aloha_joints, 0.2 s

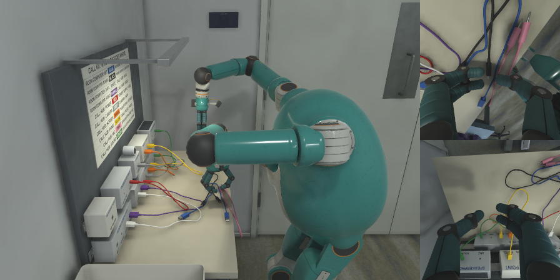R joints 95 94 -72 120 103 -86 -43, 402 -326 193, 4 0 -100, -1 100 0, 21, tips 0 -19 145, 12 19 147, -12 19 147. L joints 101 25 -86 107 86 -81 126, 331 -49 42, -2 5 -100, -92 -40 0, 17, tips 0 18 129, 12 -17 130, -12 -17 130. Torso joints 461. Base. Camera 339 1010 682, 2 -93 -38, -100 -2 -1
[1.755, 0.433, -1.496, 1.860, 1.508, -1.408, 2.205, 0.14, 0.000, 0.018, 0.129, 0.012, -0.017, 0.130, -0.012, -0.017, 0.130, 1.660, 1.641, -1.258, 2.087, 1.798, -1.502, -0.753, 0.16, 0.000, -0.019, 0.145, 0.012, 0.019, 0.147, -0.012, 0.019, 0.147, 0.461, 0.000, 0.000, 0.000]

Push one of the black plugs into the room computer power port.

[1.734, 0.426, -1.520, 1.845, 1.477, -1.390, 2.102, 0.14, 0.000, 0.017, 0.129, 0.012, -0.017, 0.130, -0.012, -0.017, 0.130, 1.660, 1.641, -1.258, 2.087, 1.798, -1.502, -0.753, 0.16, 0.000, -0.019, 0.145, 0.012, 0.019, 0.147, -0.012, 0.018, 0.147, 0.461, 0.000, 0.000, 0.000]
